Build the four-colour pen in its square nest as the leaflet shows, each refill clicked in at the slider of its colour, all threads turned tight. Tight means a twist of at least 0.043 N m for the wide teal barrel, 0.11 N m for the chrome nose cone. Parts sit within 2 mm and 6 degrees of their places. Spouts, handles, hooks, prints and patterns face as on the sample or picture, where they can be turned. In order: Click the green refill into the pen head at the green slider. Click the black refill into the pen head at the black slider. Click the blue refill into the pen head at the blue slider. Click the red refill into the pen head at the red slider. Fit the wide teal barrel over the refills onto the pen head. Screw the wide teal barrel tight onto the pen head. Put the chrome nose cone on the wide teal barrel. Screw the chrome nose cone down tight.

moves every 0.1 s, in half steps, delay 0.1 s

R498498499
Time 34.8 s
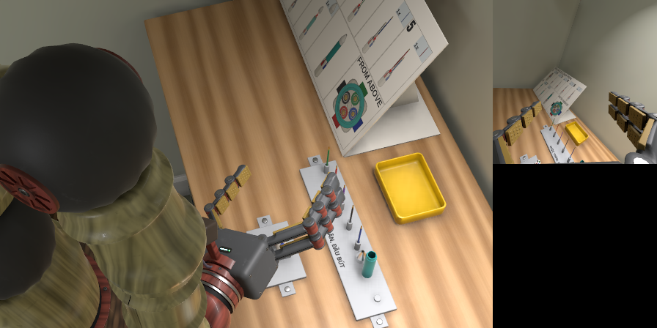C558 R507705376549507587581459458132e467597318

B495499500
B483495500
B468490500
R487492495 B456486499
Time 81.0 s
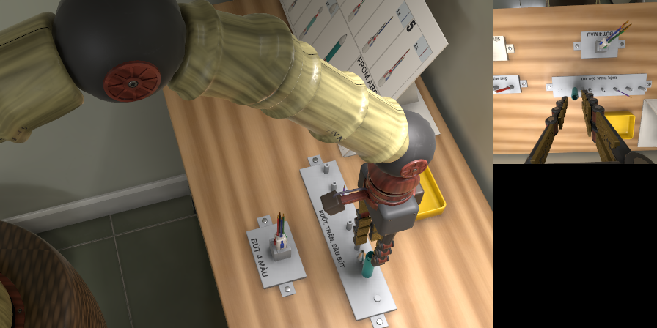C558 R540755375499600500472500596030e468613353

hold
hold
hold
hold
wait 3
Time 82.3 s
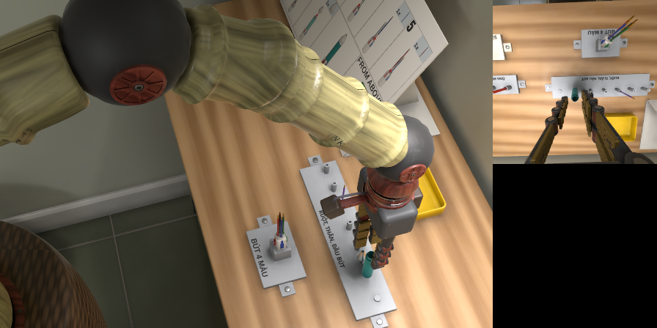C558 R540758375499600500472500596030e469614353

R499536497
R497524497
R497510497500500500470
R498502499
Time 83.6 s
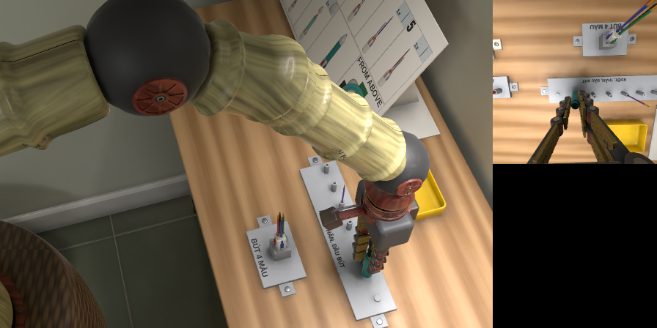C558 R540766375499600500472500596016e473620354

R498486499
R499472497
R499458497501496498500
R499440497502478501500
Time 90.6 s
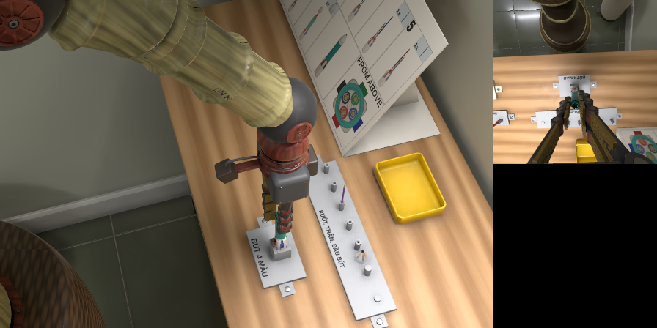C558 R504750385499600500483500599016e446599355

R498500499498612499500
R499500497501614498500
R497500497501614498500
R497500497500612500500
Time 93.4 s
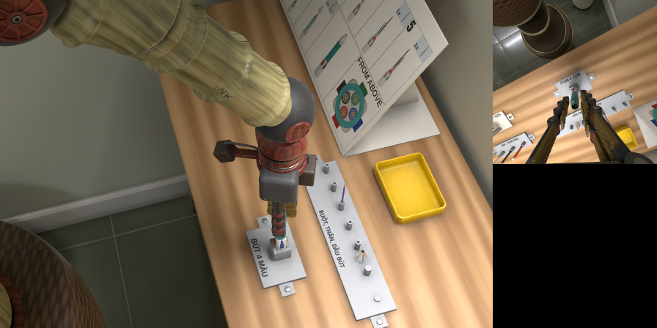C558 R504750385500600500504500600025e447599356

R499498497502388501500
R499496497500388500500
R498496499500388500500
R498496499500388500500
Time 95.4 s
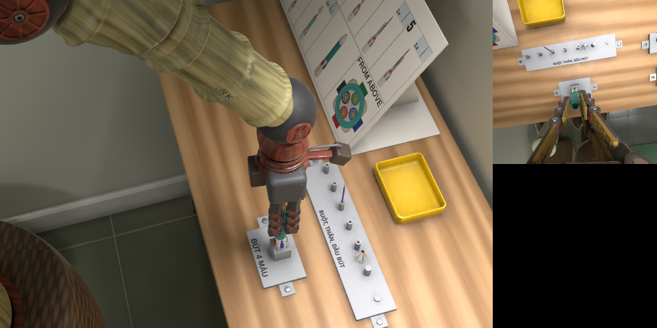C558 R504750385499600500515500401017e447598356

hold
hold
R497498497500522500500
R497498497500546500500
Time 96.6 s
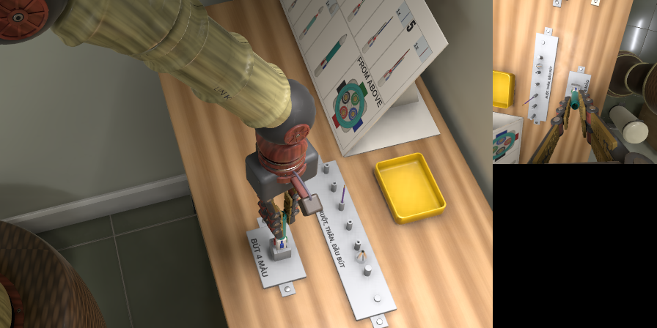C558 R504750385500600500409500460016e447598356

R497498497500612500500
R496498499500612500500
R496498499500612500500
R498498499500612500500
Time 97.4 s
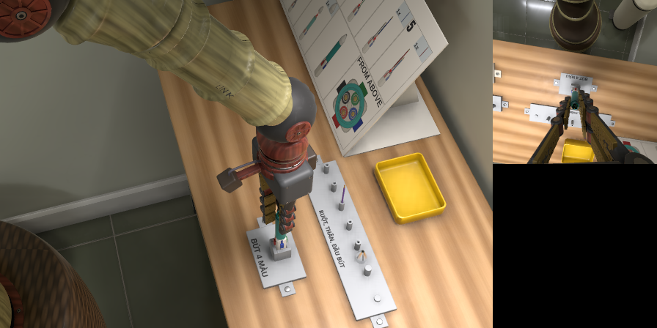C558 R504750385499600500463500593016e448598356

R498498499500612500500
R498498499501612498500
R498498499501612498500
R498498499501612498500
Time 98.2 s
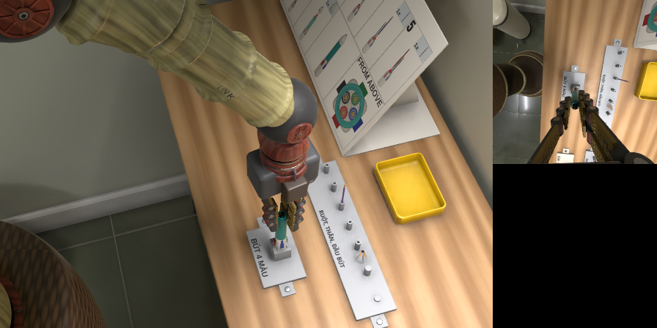C558 R504750385499600500595501532016e448598356

R499498497499612497500
R499498497498608499500
R499498497500588500500
R499498497500564500510
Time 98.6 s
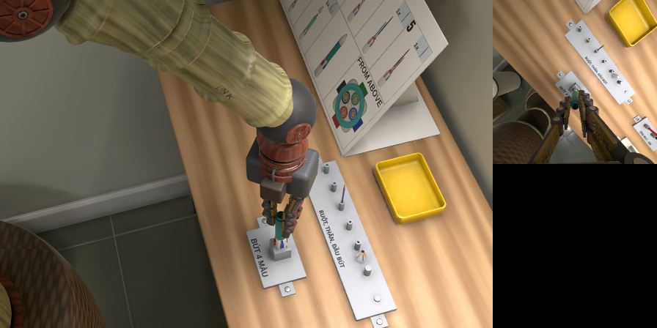C558 R504750385499600500589501455016e448598356

R497498497499536497509
hold
R498498499500484500500
R499496497500456500500
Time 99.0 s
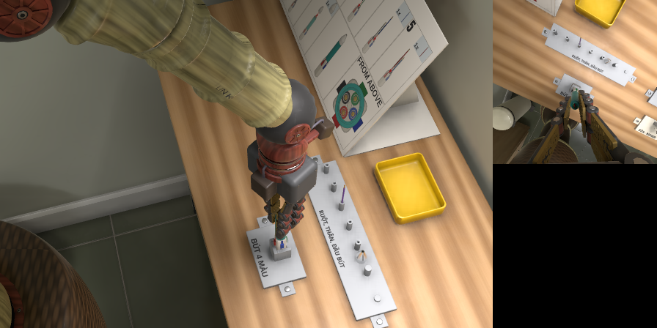C558 R504750385500600500571500430016e448598356

R499496497500424500500
R496496499500400500500
R498496499500390500500
R498496499500388500500
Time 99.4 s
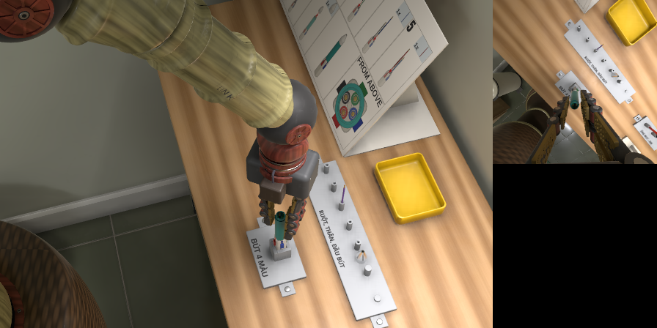C558 R504750385499600500596501472025e448598357

R499496497500388500500
R499498497500388500500
R499496497502388501500
R498496499502388501500
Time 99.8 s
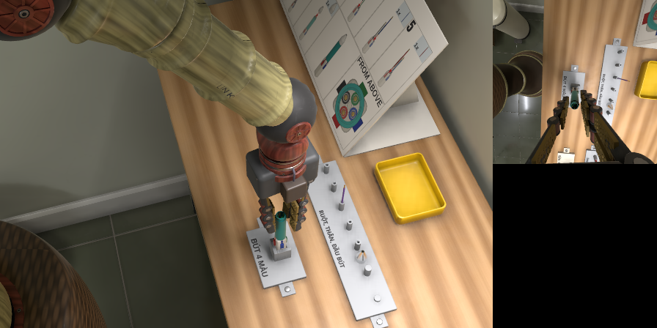C558 R504750385499600499587501550025e448598357

R498496499502388501500
R498498499500388500500
R499496497501388498500
R499496497500388500500
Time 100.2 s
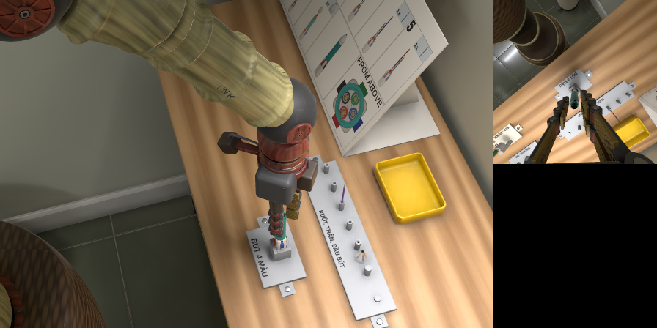C558 R504750385499600500524500597025e448598357

R497496497500388500500
R498498499500388500500
R498498499502388501500
R499496497502388501500
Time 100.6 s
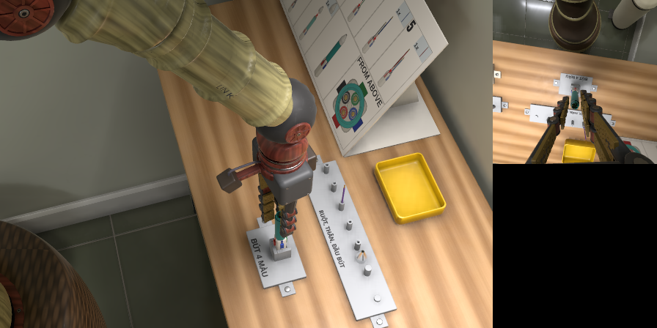C558 R504750385500600500446500584025e448598357

R499496497500388500500
R497496497501388498500
R496496499500388500500
R498496499500388500500
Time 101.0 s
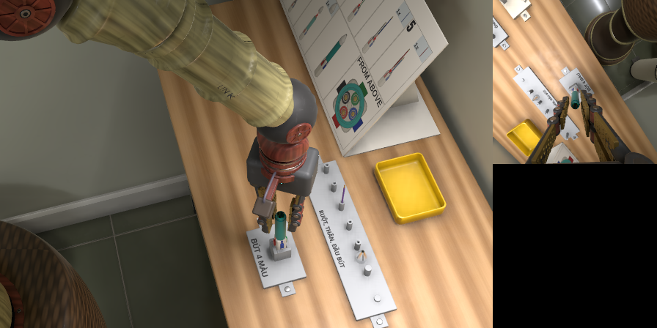C558 R504750385500600500402500519025e448598357

R498498499500388500500
R499498497500388500500
R499496497500388500500
R498496499502388501500
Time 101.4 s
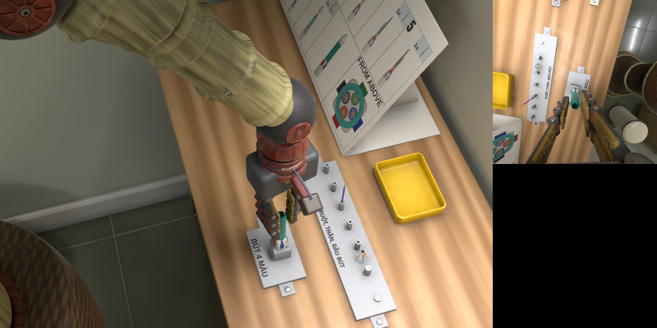C558 R504750385499600500413499451025e448598357

R496498499502388501500
R497498497500392500500
R499496497501412498500
R498496499500436500475
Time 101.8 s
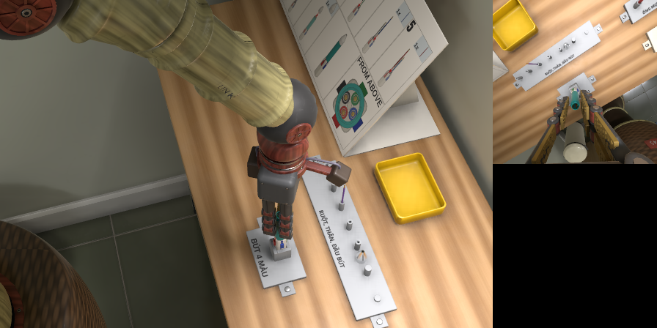C558 R504750385499600500484500401025e449598357

R497496497500464500500
R497496497500486500500
R499496497
hold
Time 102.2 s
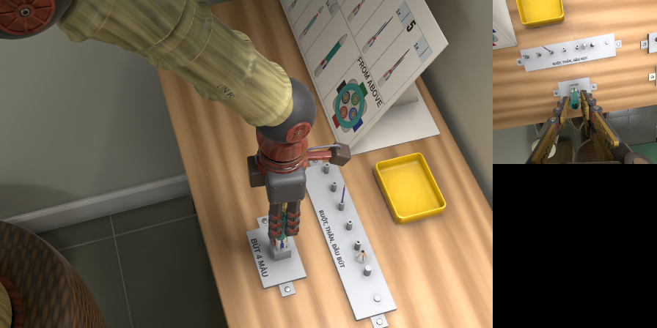C558 R504750385500600500515500401025e448598357

R498498499
hold
hold
hold
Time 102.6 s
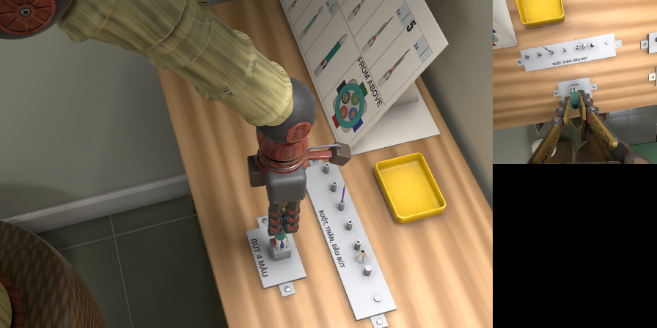C558 R504750385500600500515500401016e448598357

R497498497502520501500
R497498497500546500500
R498498499500576500500
R498498499500598500500
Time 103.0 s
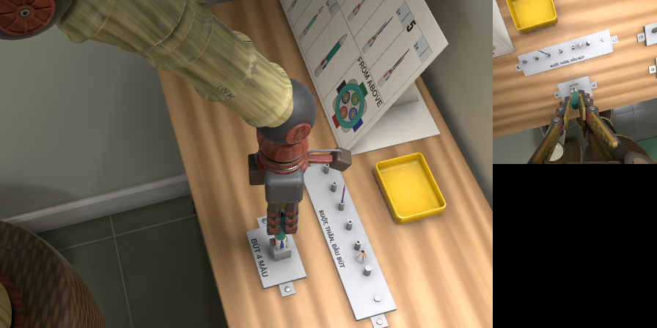C558 R504750385500600500500500400016e448598357

R498498499500608500500
R497498497500612500500
R496498499500612500500
R498498499500612500500
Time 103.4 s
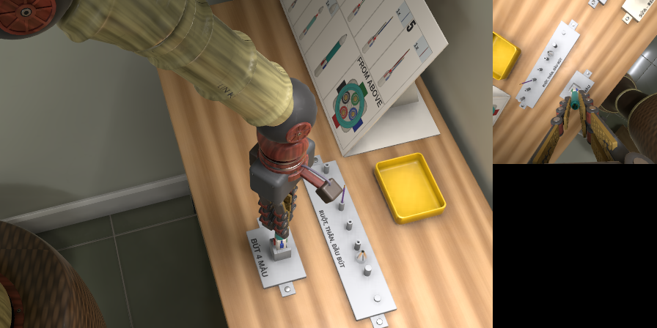C558 R504750385499600500432499427016e449598357

R498498499500612500500
R499498497500612500500
R499498497501612498500
R499498497501612498500
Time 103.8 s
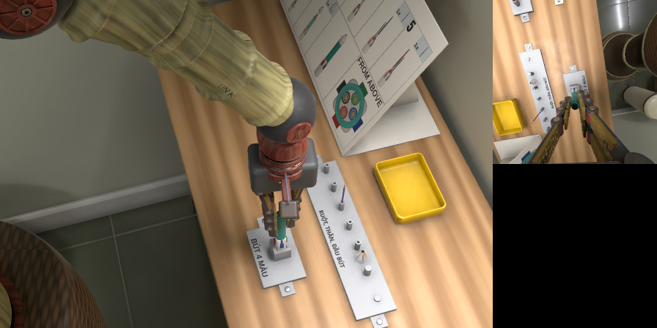C558 R504750385499600500400499498016e449598357

R498498499500612500500
R498498499500612500500
R498498499500612500500
R499498497501612498500
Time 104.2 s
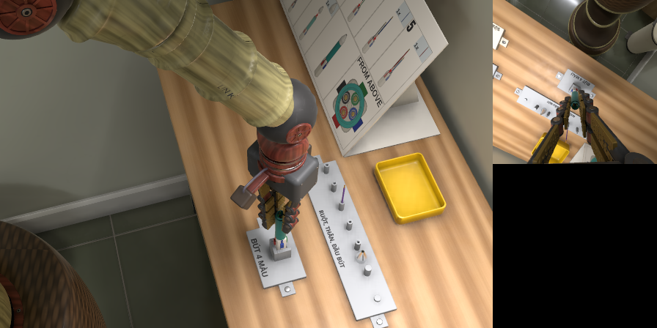C558 R504750385499600500430500571016e449598357

R499498497500612500500
R499498497500612500500
R499498497498612499500
R496498499499612497500
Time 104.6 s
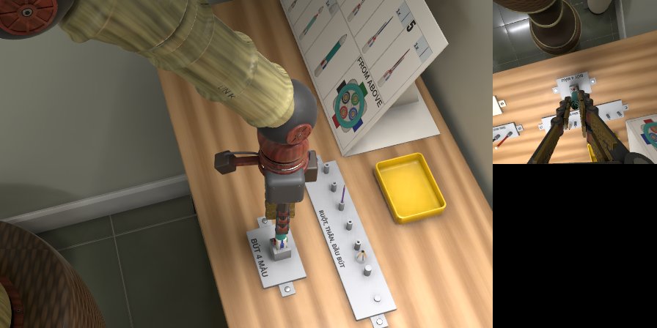C558 R504750385499600500503500600016e449598357

R496498499499612497500
R499498497500612500500
R499498497500612500500
R499498497500612500500
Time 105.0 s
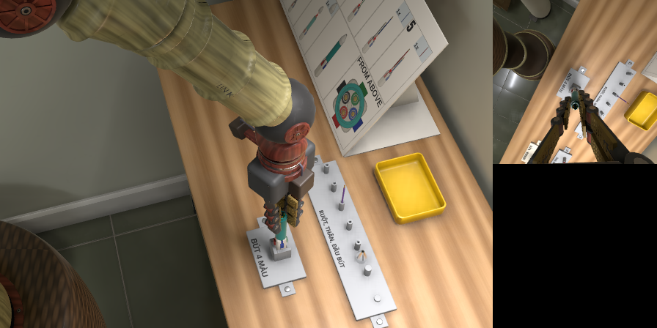C558 R504751385500600500567500574016e449598357

R497498497500612500500
R497498497500612500500
R496498499498612499500
R496498499498608499500
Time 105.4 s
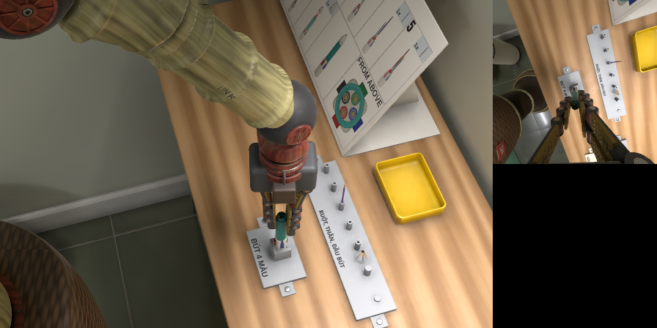C558 R504751385499600500600501493016e449598357

R498498499500590500500
R499498497500564500510
R499498497500536500509
R499498497500512500500
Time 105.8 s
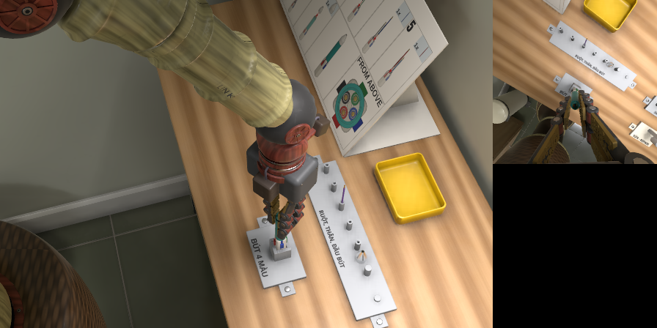C558 R504751385500600500578500438016e449598357

R497498497500484500500
R498496499500456500500
R498496499500428500500
R498496499500406500500
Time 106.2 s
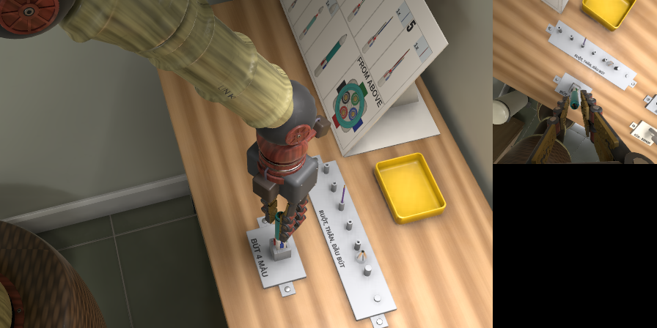C558 R504751385499600500577500436025e449598357

R499496497500396500500
R499496497502396501500
R499496497502396501500
R496496499500396500500
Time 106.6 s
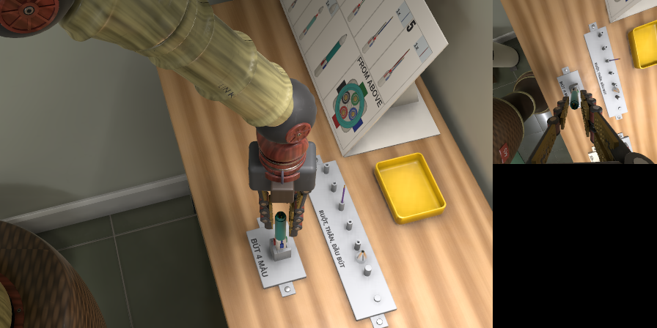C558 R504751385499600500600501507025e449598357

R498496499500394500500
R498496499500394500500
R499496497502396501500
R497496497502396501500
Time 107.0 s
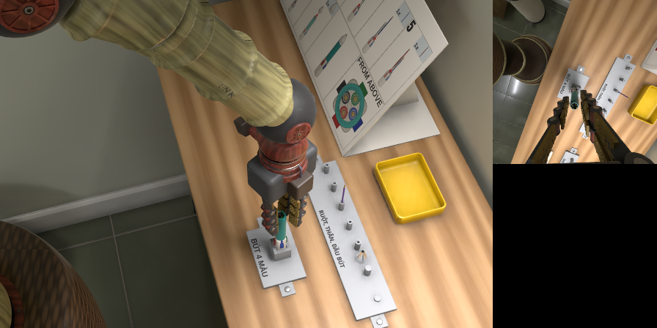C558 R504751385499600500567501574025e449598357

R499498497500396500500
R499498497500394500500
R498496499500394500500
R498496499500398500500
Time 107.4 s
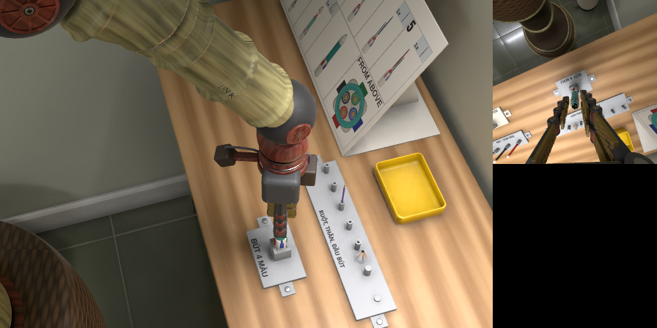C558 R504751385499600500499500600025e449598357

R498496499500416500500
R497498497502438501475
R499496497502464501500
R499496497500488500500
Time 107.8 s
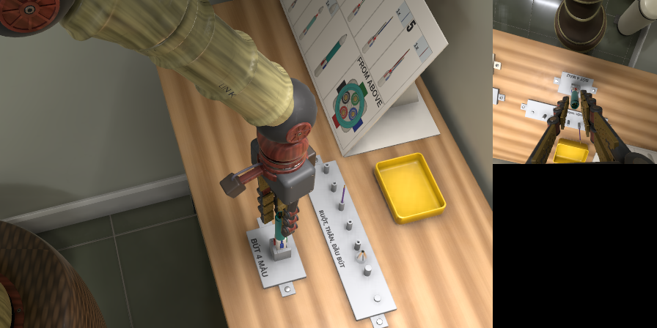C558 R504751385499600500441500581025e449598357

R498496499501518498500
R496498499501544498500
R497498497500576500500
R499496497500598500500
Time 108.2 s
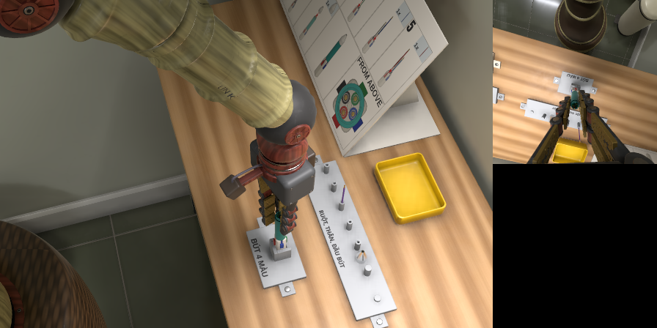C558 R504751385500600500449500586017e449598357

R499496497500610500500
R498496499500612500500
R498496499500612500500
R498496499500612500500
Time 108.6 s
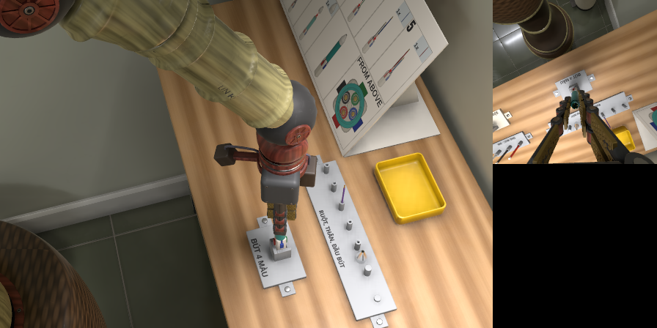C558 R504751385499600500521500598016e449598357

R497496497500612500500
R497498497500612500500
R496498499500612500500
R498498499498608499500
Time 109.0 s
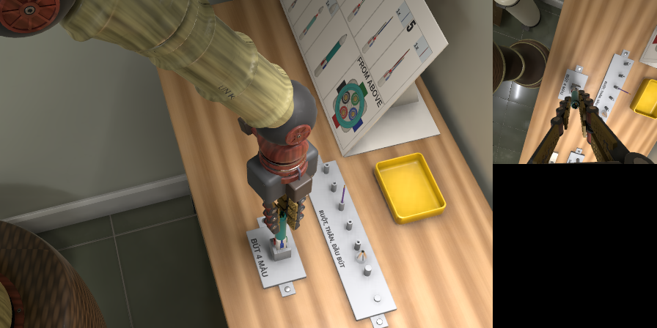C558 R504751385499600500585500553016e449597357

R498498499500590500500
R499496497500566500500
R499496497500538500500
R499496497500516500500
